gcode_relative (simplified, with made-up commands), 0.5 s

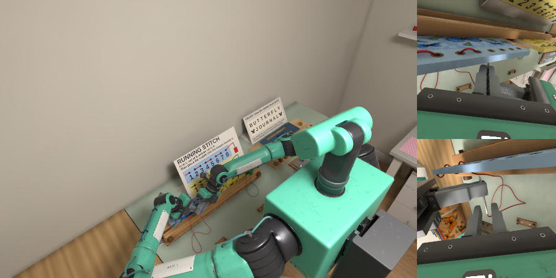R 516 142 147, 0 62 -79, 3 -79 -62, 18. L 553 156 140, 0 -62 -79, 0 -79 62, 3. Base. Camera -138 554 1279, 60 -45 -66, -63 -77 -5

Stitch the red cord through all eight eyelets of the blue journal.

T1 G91 G1 X0.0 Y4.9 Z-6.4 A-0.1 B-0.4 C0.2 S17.6
T2 G91 G1 X0.0 Y0.0 Z0.0 A0.0 B0.0 C0.0 S0.0
